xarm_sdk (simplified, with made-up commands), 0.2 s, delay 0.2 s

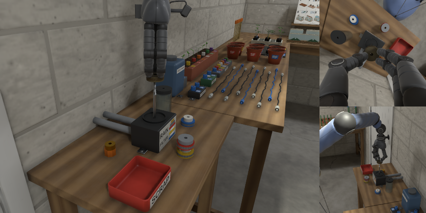R 697 53 225, -2 3 -100, -70 71 4, 22, tips 0 -24 175, 15 21 178, -15 19 178. Camera 272 492 398, 61 -67 -42, -73 -68 2
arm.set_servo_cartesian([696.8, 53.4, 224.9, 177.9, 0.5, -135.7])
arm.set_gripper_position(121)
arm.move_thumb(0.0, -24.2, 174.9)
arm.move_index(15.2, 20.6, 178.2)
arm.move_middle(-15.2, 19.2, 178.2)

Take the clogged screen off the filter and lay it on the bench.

arm.set_servo_cartesian([661.3, 13.3, 219.8, 178.1, 0.3, -135.6])
arm.set_gripper_position(38)
arm.move_thumb(0.0, 1.7, 163.1)
arm.move_index(15.2, -4.7, 167.2)
arm.move_middle(-15.2, -4.2, 167.3)
